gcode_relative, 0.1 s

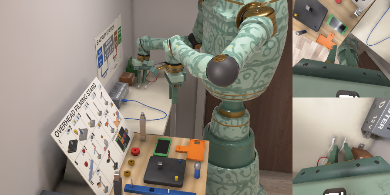R 375 -353 41, 12 2 -99, 98 15 13, 20. L 338 177 207, 0 0 -100, 0 -100 0, 28. Base. Camera 656 1329 846, -16 -87 -47, -98 19 -1

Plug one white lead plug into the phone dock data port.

T1 G91 G1 X0.2 Y0.0 Z-5.3
